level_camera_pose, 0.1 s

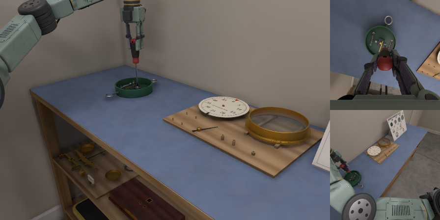R -129 238 1137, 0 100 0, 89 0 -46, 31. Base. Camera 444, -1 42 91, 100 3 0
R468559534500600500589500454031 B500500500

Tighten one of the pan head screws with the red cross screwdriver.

R467559534500600501600500503022
